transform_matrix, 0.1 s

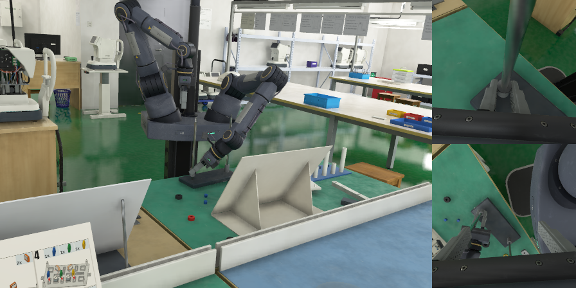R 260 -101 1082, 0 0 -100, -99 16 0, 110. L 369 -66 811, -31 -64 -71, -90 44 0, 19. Base. Camera 1974 -493 1389, -92 30 -26, 29 95 7
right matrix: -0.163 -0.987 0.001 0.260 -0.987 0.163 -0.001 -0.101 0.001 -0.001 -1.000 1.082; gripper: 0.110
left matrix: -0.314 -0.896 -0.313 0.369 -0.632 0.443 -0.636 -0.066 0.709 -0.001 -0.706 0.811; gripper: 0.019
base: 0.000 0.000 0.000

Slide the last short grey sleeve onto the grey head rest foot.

right matrix: -0.163 -0.987 0.001 0.259 -0.987 0.163 -0.002 -0.101 0.002 -0.001 -1.000 1.082
left matrix: -0.312 -0.897 -0.314 0.368 -0.634 0.442 -0.634 -0.066 0.707 0.001 -0.707 0.800; gripper: 0.000
